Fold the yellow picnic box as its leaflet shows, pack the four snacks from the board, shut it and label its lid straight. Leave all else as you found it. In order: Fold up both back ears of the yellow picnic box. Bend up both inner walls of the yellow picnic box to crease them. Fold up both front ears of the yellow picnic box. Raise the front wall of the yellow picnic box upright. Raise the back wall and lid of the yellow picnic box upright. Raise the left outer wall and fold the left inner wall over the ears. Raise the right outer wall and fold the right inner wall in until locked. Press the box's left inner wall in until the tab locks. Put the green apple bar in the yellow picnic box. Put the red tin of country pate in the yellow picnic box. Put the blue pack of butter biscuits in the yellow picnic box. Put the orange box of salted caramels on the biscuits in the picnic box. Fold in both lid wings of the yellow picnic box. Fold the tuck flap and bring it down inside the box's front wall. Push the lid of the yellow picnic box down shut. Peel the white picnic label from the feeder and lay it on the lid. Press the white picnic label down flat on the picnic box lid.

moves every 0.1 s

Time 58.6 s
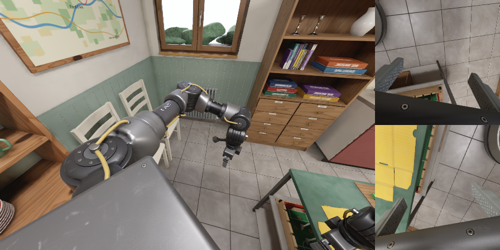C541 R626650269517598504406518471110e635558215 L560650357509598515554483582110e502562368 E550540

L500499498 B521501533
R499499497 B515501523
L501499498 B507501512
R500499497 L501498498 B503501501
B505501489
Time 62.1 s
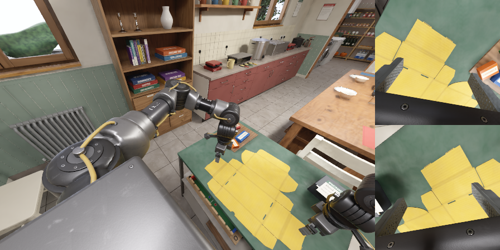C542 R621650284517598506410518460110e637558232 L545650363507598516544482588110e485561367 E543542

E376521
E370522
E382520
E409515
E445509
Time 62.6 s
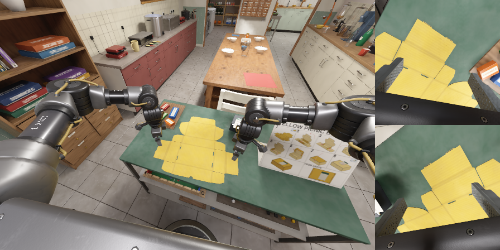C548 R565647344510598515450518415110e609556312 L457647364497598517484482597110e406559332 E507548

hold
hold
hold
hold
hold
hold
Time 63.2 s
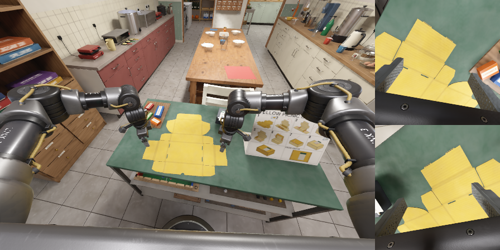C549 R554647350508598516458518411110e601555321 L445647359495598517475482595110e398559323 E502549

R502511516501500500460e494502502 L500511516501500500460e510497505
R504522532501500500460e488509504 L501522533501500500460e520504508
R505529543502500500460e484515504 L501528544502500500460
R505530544502500500460 L501529545502500500460
R504530542502500500460 L501530542502500500460
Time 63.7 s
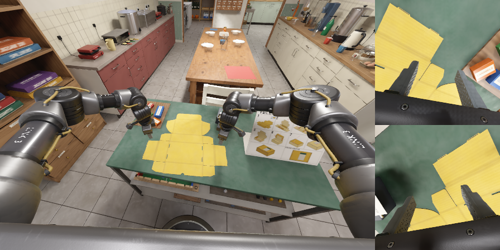C549 R556659366509598517458519411070e595561322 L445659376495598519475481595055e406563326 E502549

R503531537502500500460 L502532538502500500460
R500537526500500500460 L503538526500500500460
R498541515498500500460 L505542515498500500466
R498530506498500500466 L504530506
R499512502
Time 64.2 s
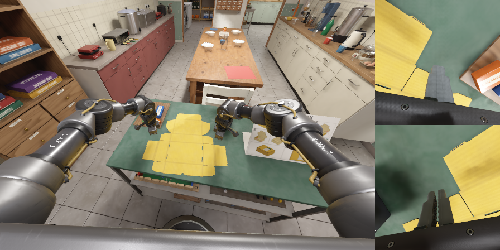C549 R556675376508598515458517411000e581574323 L447675386495598517475482595000e424576327 E502549

hold
L500499498500501500500
hold
hold
hold
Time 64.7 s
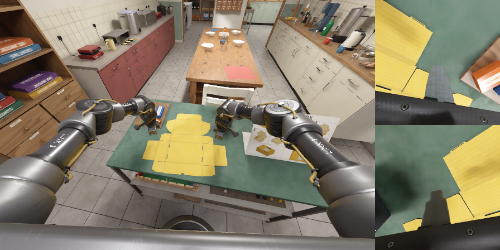C549 R556675376508598516458518411000e581574323 L447675386495598517476482595000e424576328 E502549

hold
R496515500498500500500 L503516500499499500500
R493530500497500500500 L506531500497499501500
R492535500 L507535499
R496525501 L505525501
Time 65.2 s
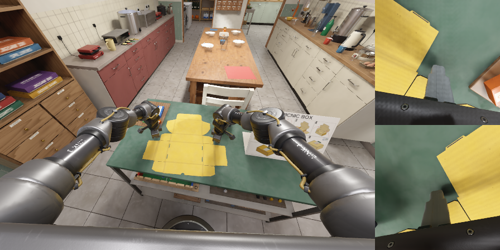C549 R554686376508599513458515410000e572582321 L449686386494599514475485596000e436584326 E502549

R498513500 L502513500
hold
L501505499500501500500
hold
hold
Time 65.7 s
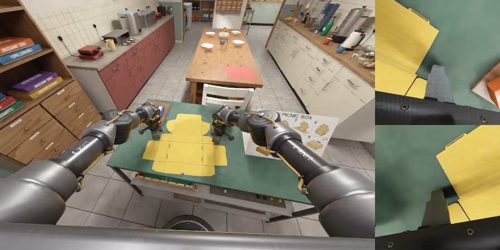C548 R554686377509599514458516411000e570584322 L449687387494599515475484596000e439586326 E502549

R495503499 L504503498
R492502499 L508502498
R488501499499500501500 L512502497
R486501500 L514501498
R490501500 L510501498
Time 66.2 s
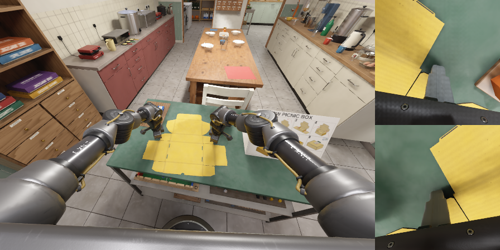C549 R551686377508599513458515411000e568584321 L452686386494599515475484596000e440586326 E502549

hold
hold
R496498500 L504498499
R496494500 L504494499
R495489501 L505490500
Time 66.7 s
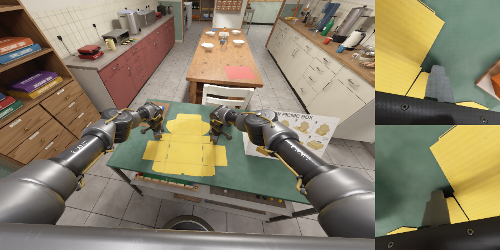C549 R551685376509599513458515411000e567583321 L452685385493599515476484596000e439585326 E502549

R493485501 L507486500
R491484500 L509485499
R491486500 L509485499
R500494500 L501494500
R509505499e511498500 L491504501
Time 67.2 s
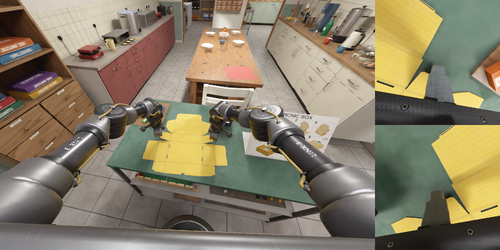C549 R550680377509599513458515411000e570579323 L453680386494599515476484596000e436581327 E502549

R513515499 L487515501
R510520499 L490520501
R503516499 L498516499
R497508500 L503508499
R493501501501500501500 L507502499500500499500
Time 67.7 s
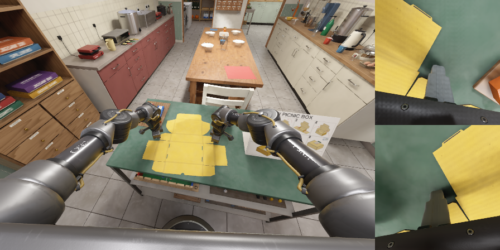C549 R552686376508599513458515411000e569583322 L450686386494599515475484596000e438586326 E502549

R491500500500500502500 L509500499500500498500
R494498500500500502500 L508498500500500497500
R497494501500500503500 L504494500500500497500
R496490501501500504500 L504490500499500496500
R495487500501500505500 L505487499499500495500
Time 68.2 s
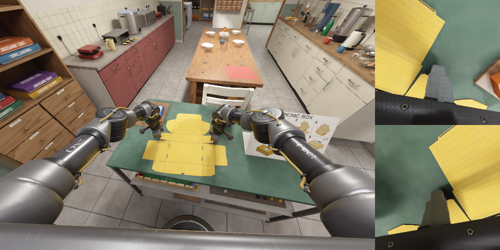C549 R550684376504599514457514411000e572581322 L453684385499599514475486596000e435584326 E502549

R493484500502500506500 L507485499500500493500
R491483501502500508500 L509484499502500492500
R488484501503499509500 L512483499503500491500
R485485502505499510500 L515484499503501490500
R481486502506497510500 L519487499503503489500
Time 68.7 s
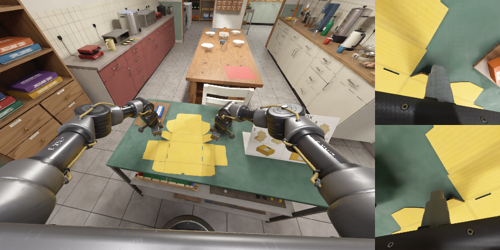C549 R546676377491598519456514411000e584577322 L457676385512598517473486595000e422580327 E502549

R477489503506495509500 L522490499504505490500e482496498
R473494503506493507500 L527495499505507492500e489497498
R473498504507493504500 L527496499507507494500e492500499
R471499503508493502500 L529498499508507497500
R470500503509492500500 L530500498509508498500
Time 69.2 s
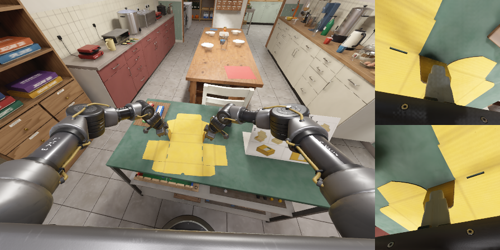C549 R533673378480594529465521409000e586577321 L470673384524594526483478596000e417579325 E502549

R471506503509491499500 L530507498508509499500
R472514504508491498500e476509501 L527515498507509500500
R476522504505490497500 L524522499506510502500
R482524503503490497500 L518524500504510503500
R490521501502493498500 L510521500502507502500
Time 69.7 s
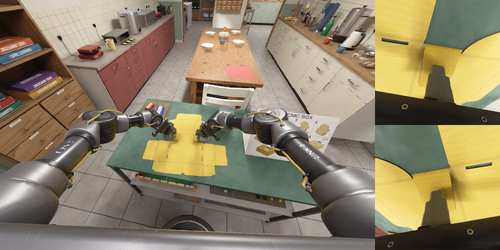C549 R521682380479591535482531407000e575582321 L482682384527591530499468595000e425585325 E502549

R495516501 L505516500
R499510500 L502510499
R501505500499501500500 L500505499500499500500
R505490499498504500500 L495491499498496501500
R513475498497508499500 L488475500497492502500
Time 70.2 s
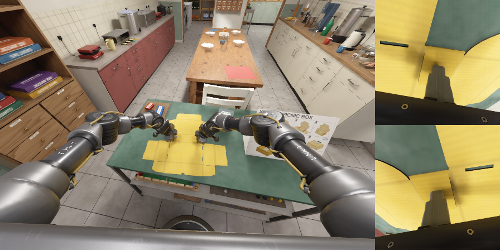C549 R522682380480592535480531407000e573584320 L482682383526592531498469595000e427587324 E502549

R528467497494513497500 L473467502495487504500
R540471493491515495500e520474505 L460471500492486506500
R549482489492512493500e522479503 L450482498493488508500
R553491487494508491500e525484500 L446491496496492509500
R555499482495506491500e529490497 L443499491497494510500
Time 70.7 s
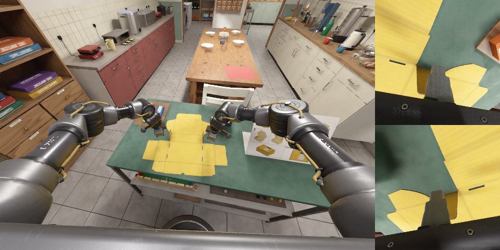C549 R543672375496596527465524409000e585573323 L459672383509596527483475595000e417577326 E502549

R552501476495505492500 L445501485497495509500
R546504468495504494500 L450504476496495506500e469494492
R541506462495504495500 L453507470495496505500
R537509459495504497500 L456509467495496504500
R534512460494504498500 L459512467495496503500
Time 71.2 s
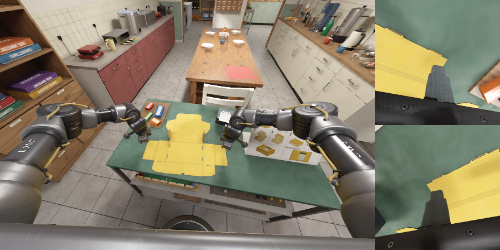C549 R565675358506598519461520410000e602572318 L435675370497598520478480595000e401575321 E502549

R529521466494504498500 L465521472495496503500
R522530473495503498500e510515491 L474530477495497502500
R510528486 L489528487
R499520496498500500500 L500520495
R492509501 L507509500
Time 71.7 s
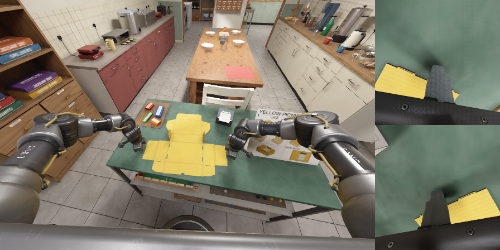C549 R571686349508599513458515410000e606578314 L427686362495599515475484596000e396581317 E502549

R492503500 L508503499
R489501500 L511501499
R489501501 L513501499
R492501502 L510501501499500500500
L505501501
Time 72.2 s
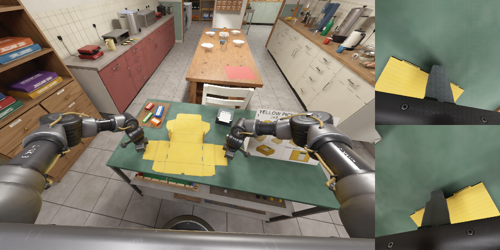C549 R568686349509599513458515410000e603579316 L430686362493599514475485596000e398582318 E502549

hold
hold
R496498502 L503498501
R496494502 L504494500
R495488502 L506489500
R493484502 L508484499e498489503
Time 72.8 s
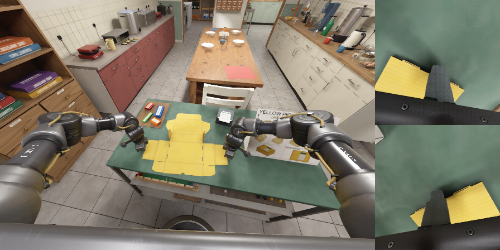C549 R568684349509599513458515410000e603578315 L431684362493599514475485596000e398581318 E502549

R489482501 L511482499e500488504
R486482502 L514482499e501489504
R483482502 L517483499
R484485502 L516486499
R497495501 L503496501
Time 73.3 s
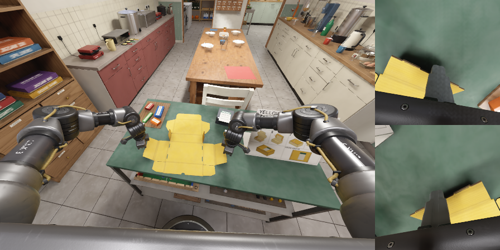C549 R564675350510599513458516411000e602573318 L434676362492599515475484595000e398575320 E502549

R512508499 L488509502
R522525499e512511492 L479525502
R518533499 L482533501
R507525499 L493525500
R498511499 L502511500
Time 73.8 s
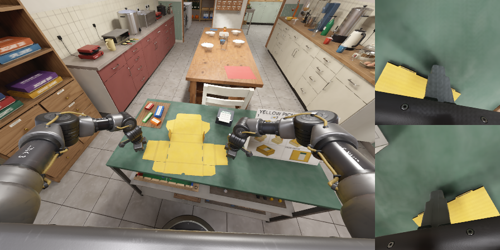C549 R570686349508599513458515410000e605578315 L428686362494599514475485596000e397581317 E502549

R492502501501500501500 L508502500501500499500
R491500500 L510500499500500498500
R492495501 L509496499500500499500
R495490501 L507490500500500501500
R493486502500500500500 L508486500
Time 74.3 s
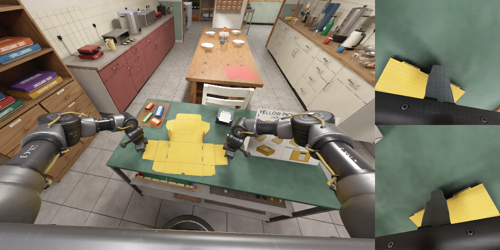C549 R568684349508599513458515410000e604578315 L431685361494599514475485596000e398581318 E502549

R490485501 L510484499
R487484501 L513484499
R484484501 L516485499
R479485502 L520485499e507489507
R475485502 L525485499e509491507
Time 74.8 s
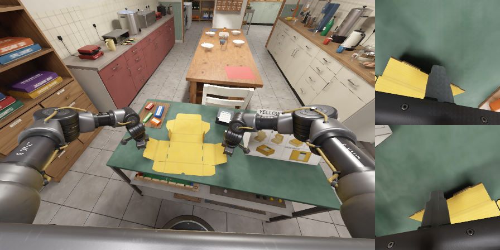C549 R564676350510599513458516411000e602574318 L434677362492599515475484595000e398576320 E502549

R470486503 L530487498e513494508
R468489503 L532490498
R470492503 L530492498
R474490504 L526489499
R478489502 L523488499
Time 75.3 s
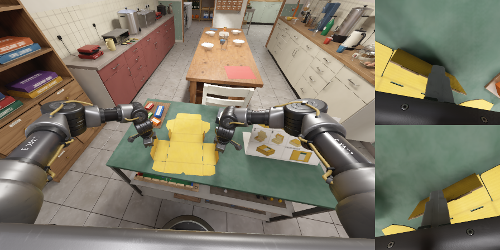C549 R551670351508599513458515410000e594571321 L447670360494599514475485596000e405573323 E502549

R482490501 L519490498
R490494500e490494504 L511494498
R499499501 L501499500
R519508499 L480508502
R539516497 L461516504
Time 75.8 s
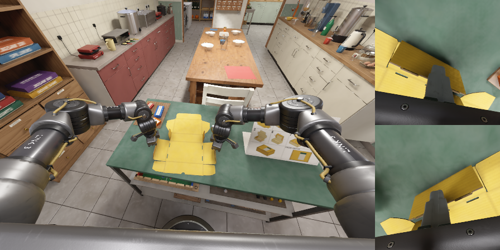C549 R549668351508599513458515410000e592569322 L450668360494599514475485596000e406573324 E502549

R550520494500500502500 L450520503500500499500
R550518491500500503500 L451518499500500497500e463503481
R538515478 L460515485500500497500
R521511464500500502500 L473511468
R504508452e523506486 L486508454500500499500
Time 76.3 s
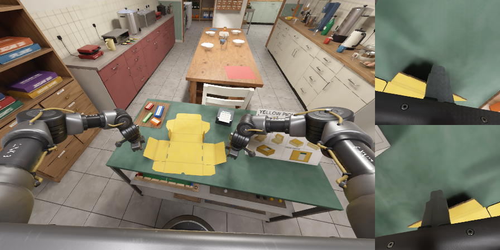C549 R569677342505599513458514410000e612574312 L429677355497599514475486596000e388575314 E502549

R495506450e511508491 L495506449
R483508454500500499500e494511500 L509508452
R472511464499500498500 L522511460499500502500
R460513483498499498500 L537514476499500503500
R455516498498500498500 L544516491499500503500
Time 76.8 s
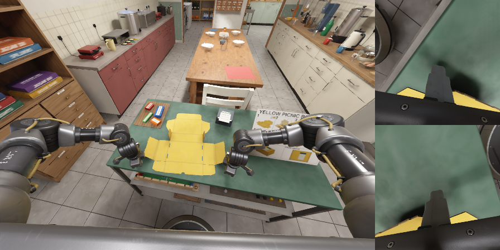C549 R559681324506599513458514410000e607580314 L435681335496599514475486596000e387581312 E502549

R465516504499500498500 L536516498
R481514502 L520514499499500501500
R492507500 L508508499
R492502499 L507502498e508500504
R490501500 L510502499
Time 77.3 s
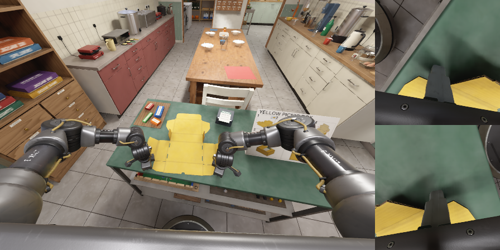C549 R548686325508599512458514410000e595585317 L445686334493599513475486596000e398586316 E502549

R490501502 L512502499
R493501502 L510502500
hold
hold
R497498503 L504498502
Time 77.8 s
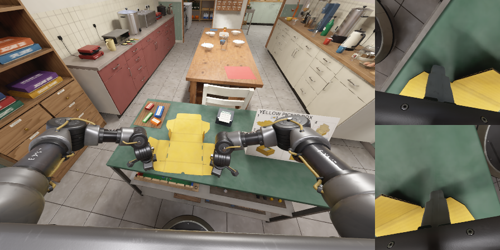C549 R546686325509599512458514410000e592586317 L447686334493599513475486596000e400586317 E502549

R496494505 L503495504
R494489505 L504490503
R493486502 L505486501
R491484500 L508484499
R492485500e497488505 L508485499
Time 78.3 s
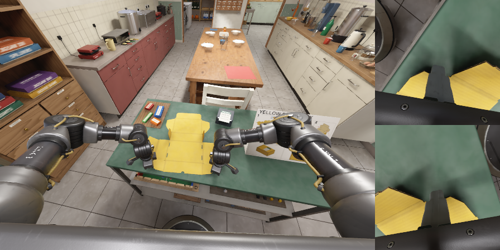C549 R545681326509599512459514410000e591583318 L448681334493599513475486596000e400583318 E502549

R500493500 L500494500
R510504500 L491504501
R514515499 L487515502
R511520499 L490520501
R502517499 L497516499
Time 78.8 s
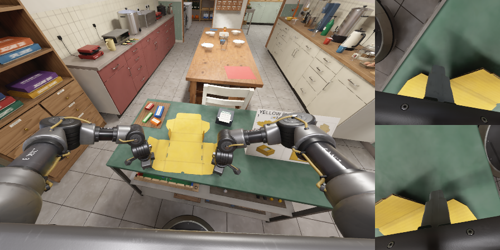C549 R548684325508599511458514410000e595584317 L445685335494599512475486596000e397585316 E502549

R497508501 L503507500
R492502501500500501500 L508502500500500499500
R491500501500500502500 L510501499500500498500
R493498501500500503500 L508498499500500497500
R496494501500500503500 L505495500500500496500
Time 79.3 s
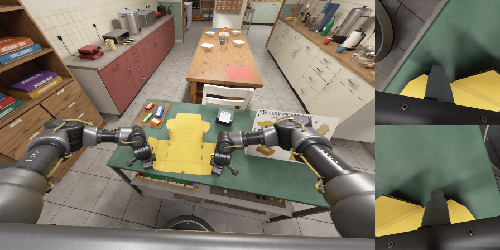C549 R546686326507599511458513410000e594585317 L447686334495599512475487596000e398586316 E502549

R496489500501500504500 L504490500500500495500
R495486500501500505500 L505486500500500495500
R494485500501500507500 L507484499500500494500
R492484500502500508500 L509484499501500492500e487490497
R489484501503500509500 L511484499501501491500
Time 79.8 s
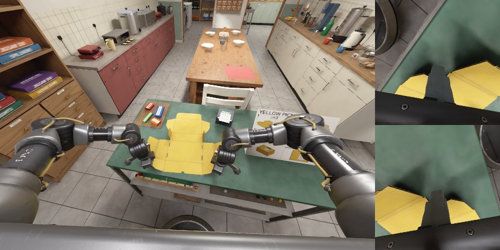C549 R544680326498599513457511410000e600582316 L449680334504599513473489596000e393583314 E502549

R486485501503499509500 L514485499501502490500
R482487501504497510500 L518487498502503490500
R479489502504495509500e508498497 L521490498503505490500
R475494502505493507500e498500501 L525494498504506492500
R473496503506493505500 L527496499505507494500
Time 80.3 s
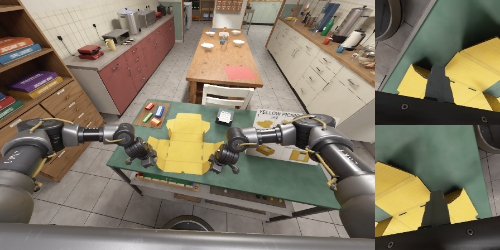C549 R535674327483597519461511409000e604581315 L458674334520597516478489597000e388582312 E502549

R471499502506492502500 L529498498506508497500
R471500502507492501500 L530500497507509498500
R471507502506491500500 L530507497506509499500
R472515502506490499500 L529515497506510500500
R476522503505489498500 L524522499505511501500
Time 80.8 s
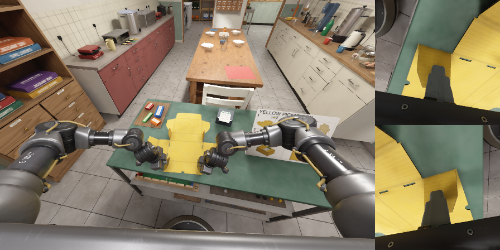C549 R521676328478594526475521405000e594585317 L473676332526594522492479597000e396587314 E502549

R482524503503490498500 L518525499503510501500e518515502
R490521502502493498500 L510522500502506501500
R495516500501497499500e492508498 L505516500
R499510500e497503499 L501509500
R500504499499501501500 L500505500
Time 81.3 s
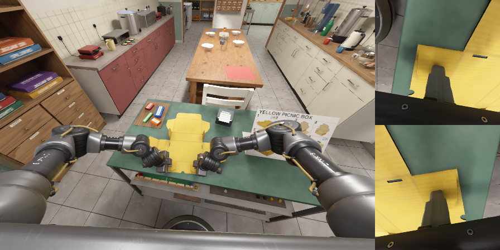C548 R515684330478593528485525404000e588590317 L478684333527593524502475597000e401593315 E502549

R505490499498504500500 L495491500498496501500
R513475498497508498500 L487475500497492502500
R527467498495513496500 L473467502496487505500
R537472495493514494540e512474507 L464471502495487507530
R533484496494506495540 L471473505497497506500
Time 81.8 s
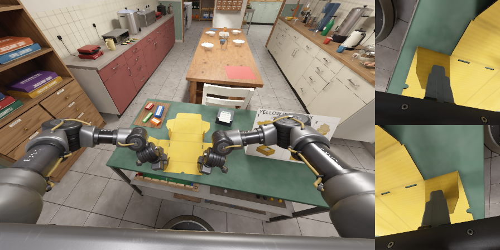C549 R525674327485596525472520406000e592583318 L469674333518596522489480597000e397585316 E502549

R524496498496497496540 L487474511499509504540
R517503498497491497540 L510480518499514502540
R514503499497490497540 L528486523497512501540e528484519
R511503498496491498540 L542493525494507500540
R509504498493492498536 L547499526493503499540
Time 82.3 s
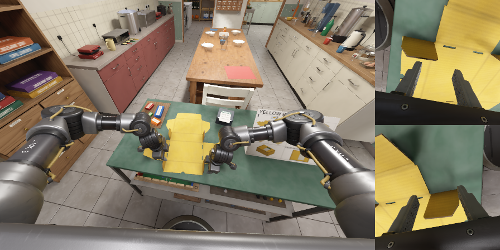C549 R533674326488598517484515402073e598579318 L475665341518597515506484599059e405576323 E502549

R506505498491494498500 L549504526492502498540
R501505499490497498500 L548509526492502498536
R498505499489499498500 L545518524493501498500
R497506499489499498500 L541527521495500497500
R494505499489499499500 L536536519496501497500
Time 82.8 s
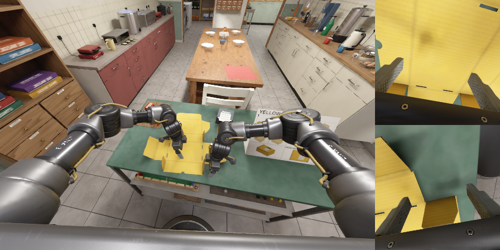C549 R534676326491600499490498400094e594579319 L498672353522598501508497600110e433581327 E502549

R490505499489499499500 L531541516496501498500
R482503501490499499500 L519535510
R477502503491500500500 L507524504
R482501503494500500500 L498513501
hold
